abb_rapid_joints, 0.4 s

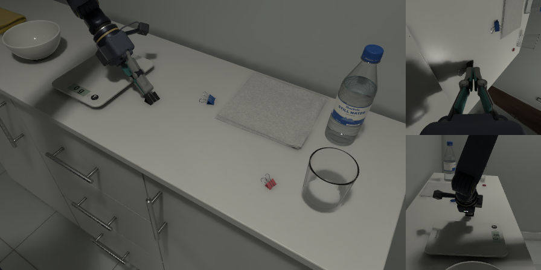R joints -50 65 17 93 -66 69 72, 424 265 831, 46 -56 -68, 42 -54 73, 1. Camera 435 -396 1329, 13 68 -72, 98 -20 -1
MoveAbsJ [-49.7,65.3,17.1,92.9,-65.7,69.5,72.3], vmax, fine, tool0;
g_MoveTo 1.2;

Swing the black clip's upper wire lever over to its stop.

MoveAbsJ [-48.6,64.4,17.6,93.8,-65.6,68.2,71.7], vmax, fine, tool0;
g_MoveTo 0.0;
